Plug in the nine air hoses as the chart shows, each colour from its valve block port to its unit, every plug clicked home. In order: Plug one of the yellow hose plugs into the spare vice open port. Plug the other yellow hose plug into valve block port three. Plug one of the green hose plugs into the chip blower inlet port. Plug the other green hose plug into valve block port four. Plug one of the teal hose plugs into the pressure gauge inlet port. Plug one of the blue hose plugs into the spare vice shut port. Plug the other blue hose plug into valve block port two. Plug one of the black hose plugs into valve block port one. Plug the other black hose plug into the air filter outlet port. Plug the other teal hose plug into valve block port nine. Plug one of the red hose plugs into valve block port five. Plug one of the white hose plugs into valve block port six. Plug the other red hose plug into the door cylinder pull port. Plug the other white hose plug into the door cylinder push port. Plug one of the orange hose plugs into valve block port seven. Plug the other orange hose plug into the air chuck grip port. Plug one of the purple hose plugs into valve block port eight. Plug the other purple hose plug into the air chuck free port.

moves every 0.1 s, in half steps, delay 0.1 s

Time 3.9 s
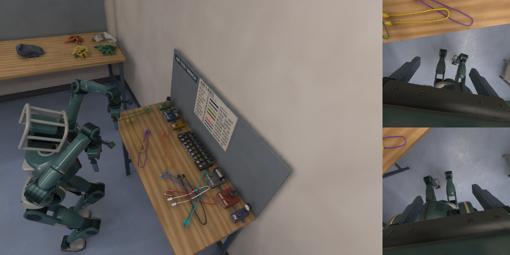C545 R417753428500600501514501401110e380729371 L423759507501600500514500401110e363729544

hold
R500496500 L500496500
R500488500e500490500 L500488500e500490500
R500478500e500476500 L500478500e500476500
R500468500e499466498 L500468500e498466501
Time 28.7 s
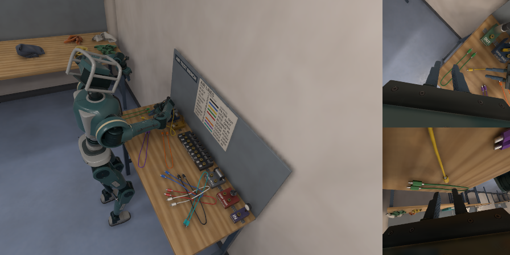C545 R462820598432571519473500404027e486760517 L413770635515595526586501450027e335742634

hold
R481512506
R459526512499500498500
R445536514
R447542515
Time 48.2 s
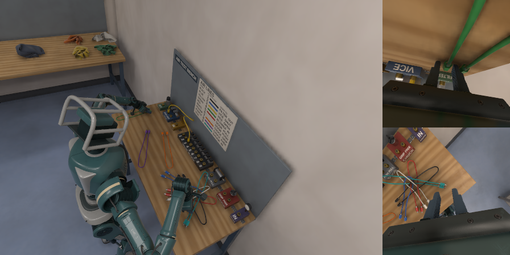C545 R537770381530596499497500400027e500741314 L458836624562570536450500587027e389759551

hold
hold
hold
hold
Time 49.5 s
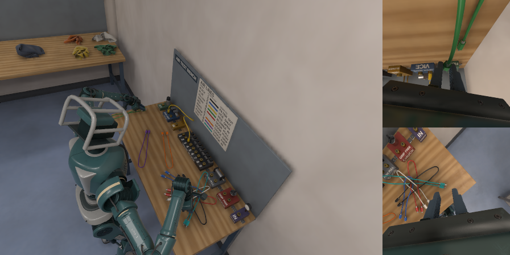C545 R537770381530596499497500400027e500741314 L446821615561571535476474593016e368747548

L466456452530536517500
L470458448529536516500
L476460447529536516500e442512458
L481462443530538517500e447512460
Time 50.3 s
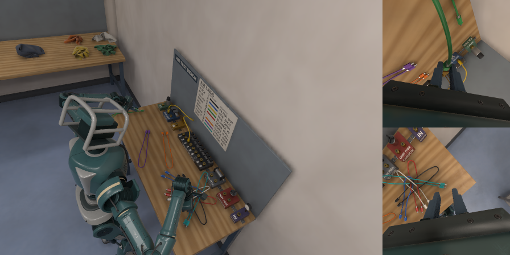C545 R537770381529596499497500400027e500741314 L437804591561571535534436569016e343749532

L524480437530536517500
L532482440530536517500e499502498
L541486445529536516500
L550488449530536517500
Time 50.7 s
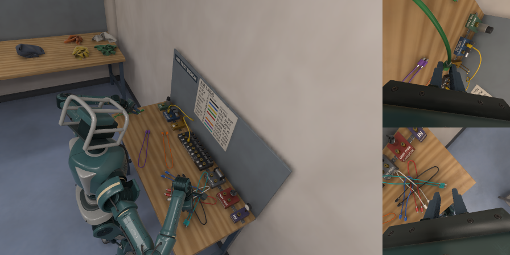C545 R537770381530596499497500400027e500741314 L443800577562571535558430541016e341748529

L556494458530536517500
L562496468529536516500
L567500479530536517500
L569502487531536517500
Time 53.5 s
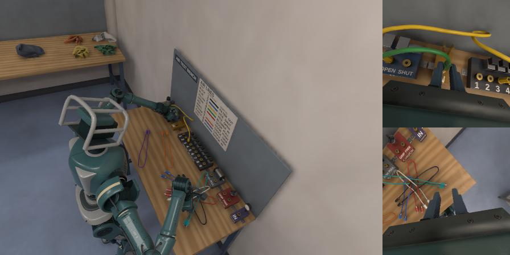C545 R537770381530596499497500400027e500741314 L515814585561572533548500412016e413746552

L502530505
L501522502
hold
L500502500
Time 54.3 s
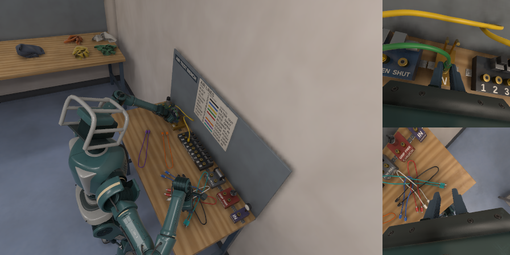C545 R537770381530596499497500400027e500741314 L516820586561572534548500412016e416750551

L501512502
L501512502
L500512500
L500512500
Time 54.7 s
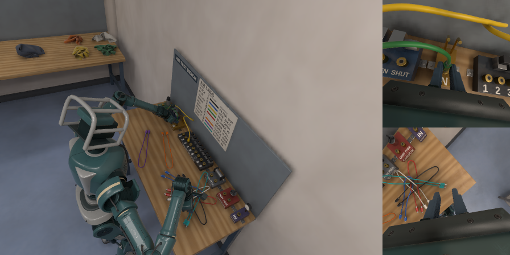C545 R537770381530596499497500400027e500741314 L516822586561572534548500412016e416751550

L500512500
L500514500
hold
hold
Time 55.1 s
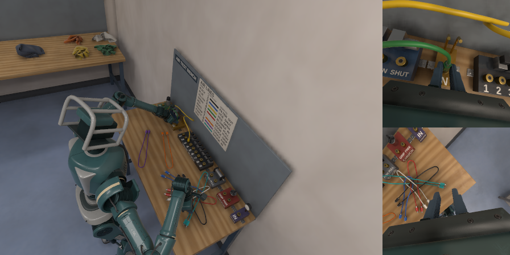C545 R537770381530595499498500400027e500741314 L516822586562571534548500412016e416752550

L500512500
L500502500
L500494500
L503492503
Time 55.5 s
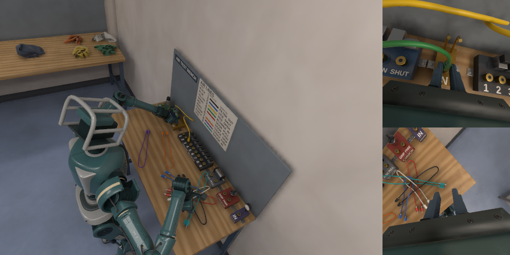C545 R537770381530596499497500400027e500741314 L516822586561572534548500412016e416752550

L503494503
L503502501
L503508501
L500512500
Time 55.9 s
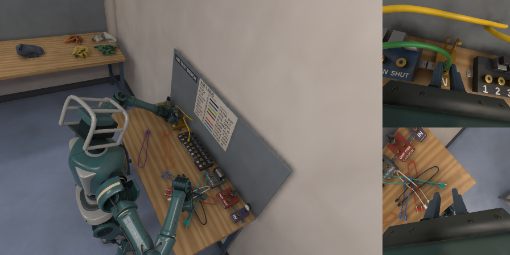C545 R537770381530596499497500400027e500741314 L517822587561572533548500412016e417751550

L500514500
hold
hold
hold
L498504501
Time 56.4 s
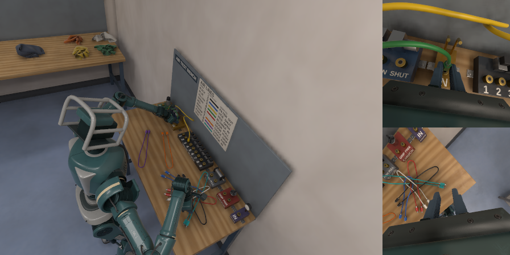C545 R537770381530596499498500400027e500741314 L517822587562571534548500412016e417752550

L497496499
L495492498
L494494496
L494502496
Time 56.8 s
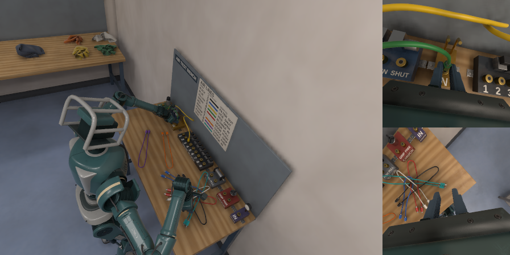C545 R537770381529596499497500400027e500741314 L516821586561572534548500412016e416751551

L497510499
L500512500
L500512500
L498512501e508498499
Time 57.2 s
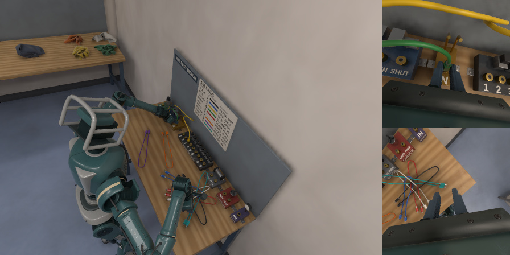C545 R537770381530596499497500400027e500741314 L516822586561571534548500412016e416752551

hold
hold
hold
L498516501
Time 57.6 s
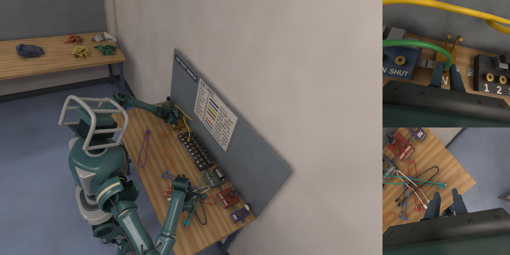C545 R537770381530596499498500400027e500741314 L516823586562571534548500412016e417751550

L501526502
L501532502
L501536502
hold
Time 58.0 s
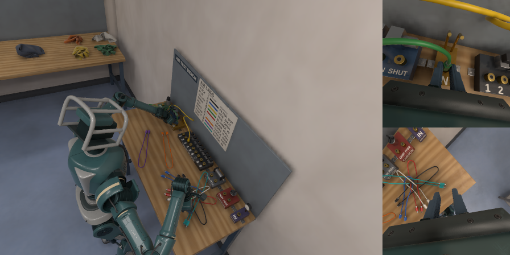C545 R536770380530595499498500400027e500741314 L516824586562570534548500412016e417752550

hold
L498514501
L498502501
L498496501
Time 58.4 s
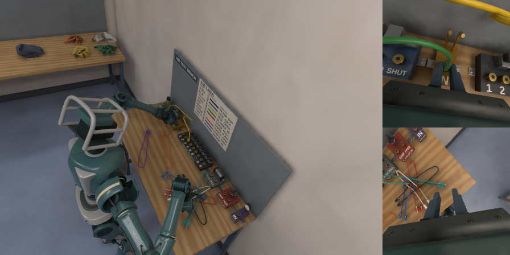C545 R537770381530596499497500400027e500741314 L516825586562571534548500412016e417753550

L498494501
L500502500
L500508500
L498506501
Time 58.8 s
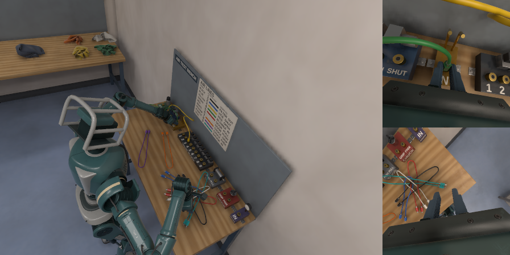C545 R537770381530596499497500400027e500741314 L516825586561571534548500412016e417752550

L498502501
L498500501
hold
hold
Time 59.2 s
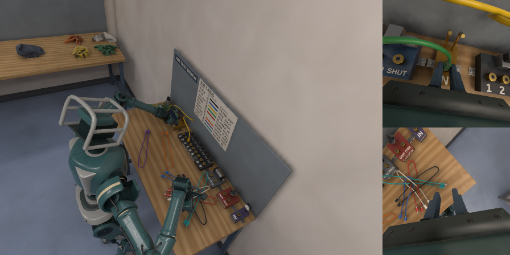C545 R537770381530596499497500400027e500741314 L516825586561571533548500412016e417752550

L498500501500498500511
hold
hold
hold
L493490494
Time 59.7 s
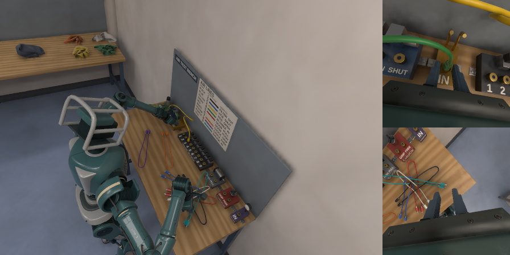C545 R537770381530596499498500400027e500741314 L515825586561571534549500413027e417752550

L478472486
L459450477
L442434469499500503500
L431428463495500509500
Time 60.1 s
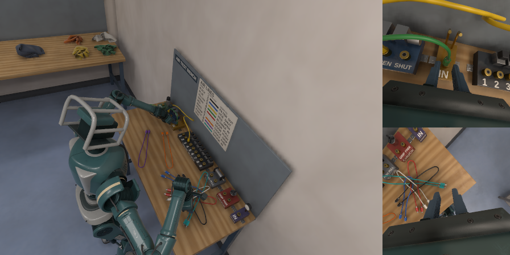C545 R537770381529596499497500400027e500741314 L511819583561571534549500413027e410749552

L424432457489500520500
L419436455483502530500
L417440451480502533500
L422446453481502532500
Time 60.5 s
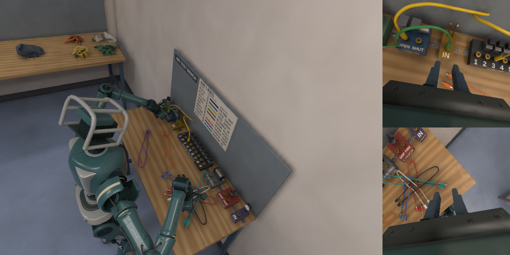C545 R537770381529596499497500400027e500741314 L495804575551581529549500413027e394741553

L437460462484500529500
L461478476489500520500
L484492489
L497498499497500503500
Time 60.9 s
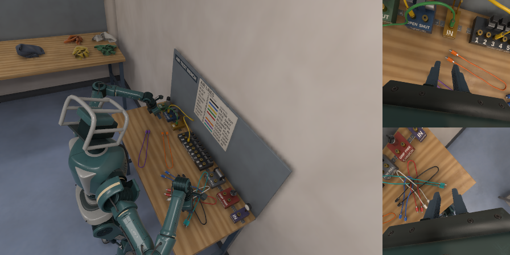C545 R537770381530596499497500400027e500741314 L481795567535592520549500413027e387737552

L498500501
hold
B501502500
B503505500
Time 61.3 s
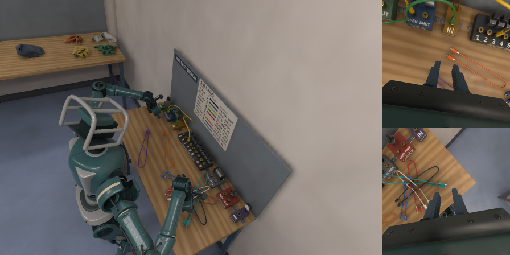C545 R537770381530596499497500400027e500741314 L481795567534592519549500413027e387737552

L501502502 B506511500
B509517500
B512523500
B514527500
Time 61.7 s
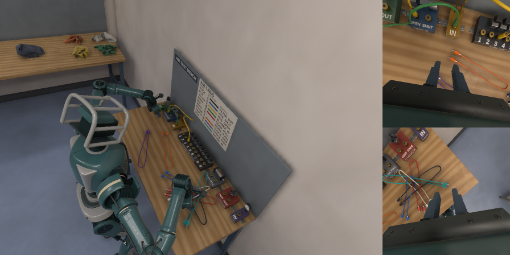C545 R537770385530596499498500400027e500741319 L481795571534592519549500413027e387737557

B516530499
B518533499
B519535500
B519536500
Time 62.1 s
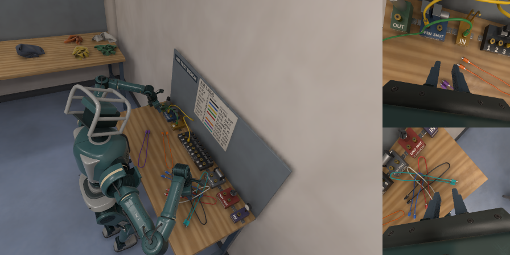C545 R536770400530596499497500400027e499741333 L480795586534592519549500413027e387737572

B519535500
B518534499
B517532499
B515529500
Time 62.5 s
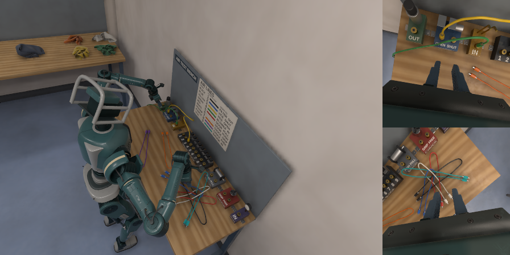C545 R535770418530596499497500400027e498741351 L479795604534592518548500413027e386737589

B513524500
B511520500
B508515500
B505509500
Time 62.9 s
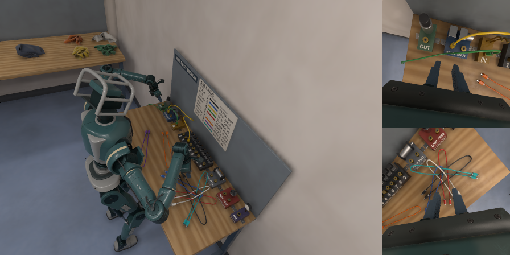C545 R534770430530596499497500400027e497741363 L479795616534592518548500412027e386737602

hold
hold
hold
hold
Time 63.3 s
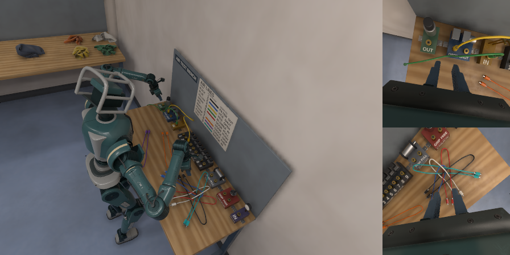C545 R534770432530596499497500400027e497741366 L479795619534592518548500412027e386737605

hold
hold
hold
L492498508496488500500
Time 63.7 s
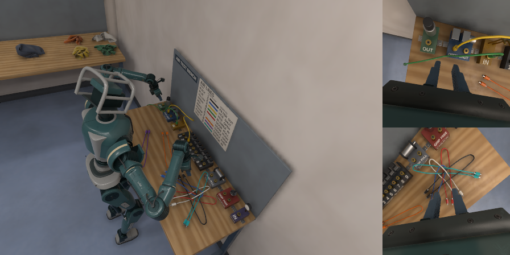C545 R534770432530596499497500400027e497741365 L479795618534592518548500412027e386737604

L484496518489474500500
L475496527486462502500
L466500532481454502500
L463504536481450502500
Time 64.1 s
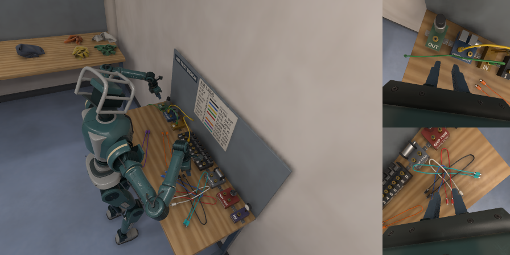C545 R534770432530596499497500400027e497741366 L475795623529594517566493425027e385737604

L462508537481450502500
L463510536479450503500
L463514536479448503500
L463518536481450502500
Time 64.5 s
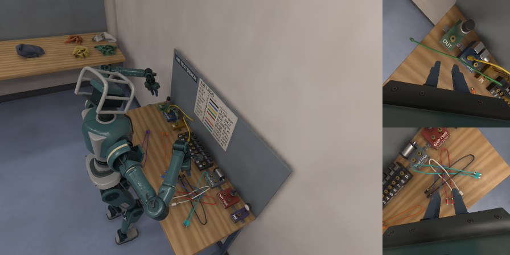C545 R534770432530596499497500400027e497741366 L467796631522597512589485457027e382739604

L464522533481450502500
L466522532481450502500
L468524532481450502500
L469526529481450502500e502498499
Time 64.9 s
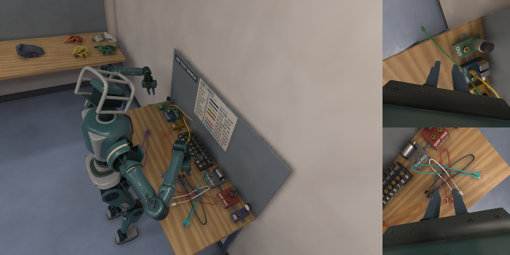C545 R534770432530596499497500400027e497741365 L459801638518598505598482496027e381740604

L473528527479448503500
L476526526479448503500
L479528522481450502500
L480528520481450502500
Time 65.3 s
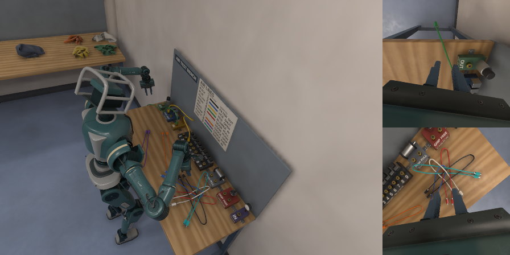C545 R534770432530596499497500400027e497742366 L453807644516599496592486536027e383741604

L485528515481450502500
L490528513481450502500
L496526511481452502500
L499524507485462500500
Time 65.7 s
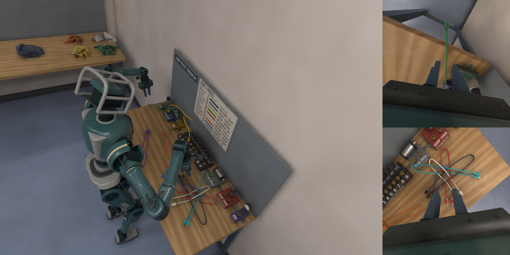C545 R534770432530596499497500400027e497742366 L450813647518598488572495569027e385743605

L502522504491476500500
L503514501496488500500
hold
hold
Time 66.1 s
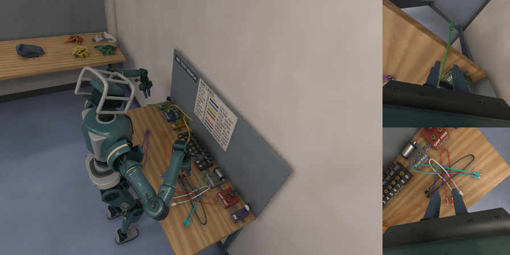C545 R534770432530596499497500400027e497742366 L451817648521597484560500580027e388745605

hold
L516510486500504500495
L535520471500506500500
L547532462500508500500
L545538463502508499500
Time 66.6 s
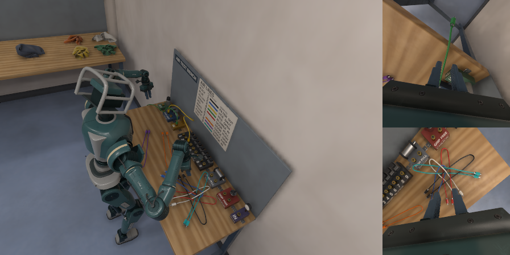C545 R534770432530596499497500400027e497742366 L454819645520597484562500578022e390746605

L536542469500508500500
L529544476500508500500
L514538487
L505532496
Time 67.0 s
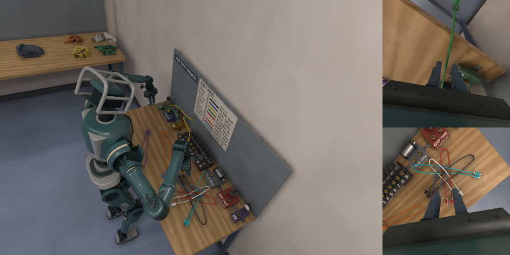C545 R534770432530596499497500400027e497742366 L463828638519597483567500575022e396749605

L500524500
L500518500e511500500
Le504498500
hold
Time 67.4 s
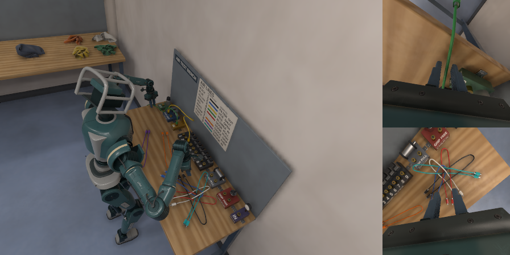C545 R534770432530596499497500400027e497741366 L463834637519597483567500574022e398751605

hold
L500500500500500500478
hold
hold
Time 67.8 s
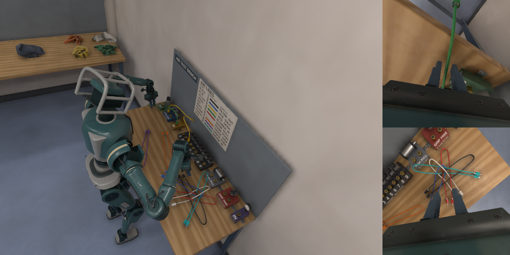C545 R534770432530596499497500400027e497742366 L463834638519597483567500574021e398751605

hold
hold
hold
hold
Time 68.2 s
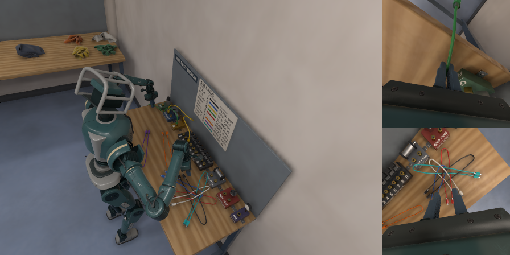C545 R534770432530596499497500400027e497742366 L463834637519597483567500574005e398751605

hold
L500482496
L500464491
L498448486500496500500
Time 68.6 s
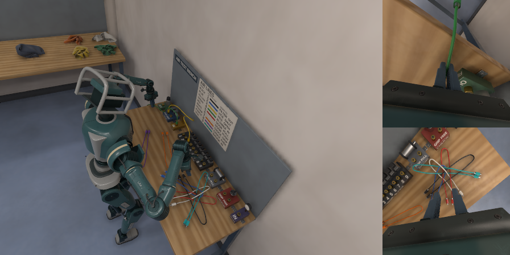C545 R534770433529596499497500400027e497742366 L463833637519597483567500574005e397750605

L499438478500490500500
L500436470500482500500
L499440459498478501500
L499450448498476501500
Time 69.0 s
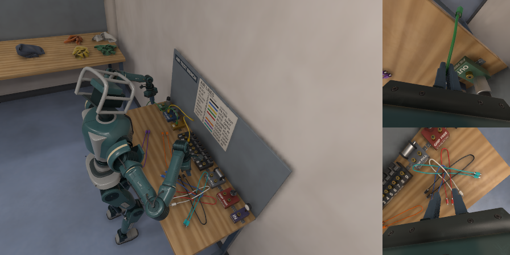C545 R534770432530596499497500400027e497742366 L463820632521597485561499579005e389745605

L498462442500474500500
L498478435500472500500
L498492431498472501500e473492494
L500508430498472501500
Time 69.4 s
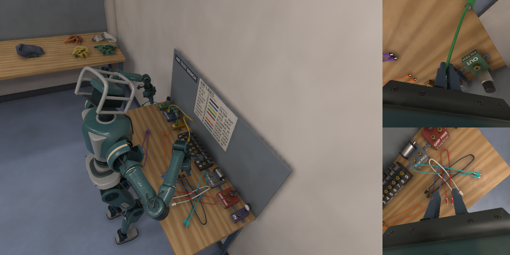C545 R534770432529596499497500400027e497742366 L463812620523597489545499590005e380742604

L499522433500472500500
L497536438500474500500
L497546444500476500500
L497556453498476501500
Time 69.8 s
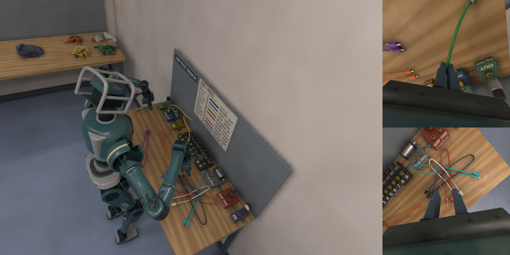C545 R534770432530596499497500400027e497741366 L462816606525597494526499597005e376742603

L499560463500478500500
L500566470500484500500
L498566477500488500500
L497554484
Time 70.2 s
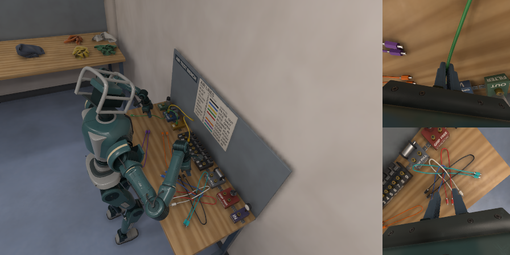C545 R534770432530596499497500400027e497741366 L462829597526597497510500599005e380745604

L499538492e517504503
L500520496
hold
hold
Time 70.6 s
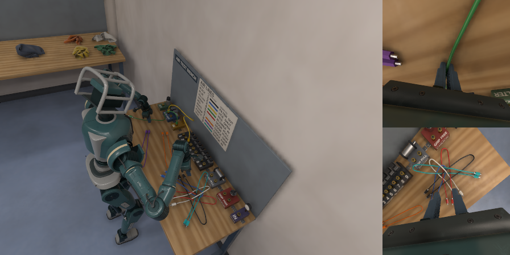C545 R534770432530596499497500400027e497741366 L462838595526597498507500600005e384747605

L500502500500500500517
hold
hold
L501502502
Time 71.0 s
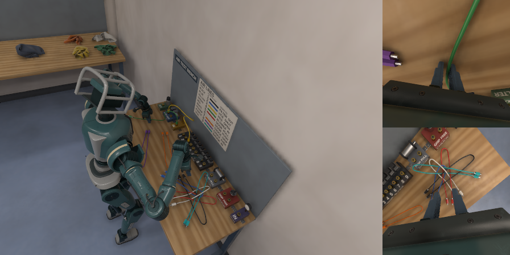C545 R534770432530596499497500400027e497741366 L462838594526597498507500600018e384747605

hold
L499490503
L495472502
L481450502
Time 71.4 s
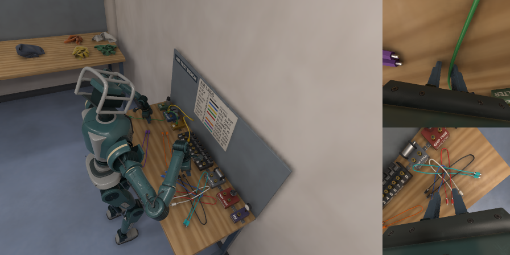C545 R534770432530596499497500400027e497741366 L462837595525597499507500600022e383746604

L466436502
L453434503
L447434504
L451446502
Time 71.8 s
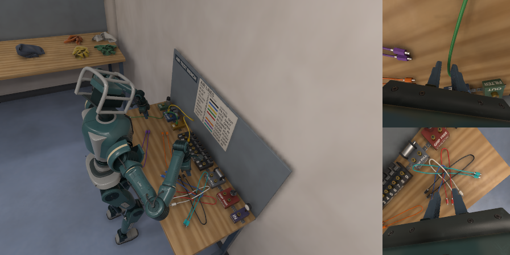C545 R534770432530596499497500400027e497741366 L455825595526597499507499600022e371745602

L460462503
L475480502
hold
hold
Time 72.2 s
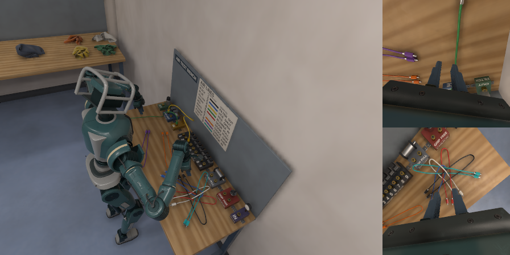C545 R534770432530596499497500400027e497741366 L446816596526597499507499600022e359746596

L500500500
B500501500
B500506500
B500514500
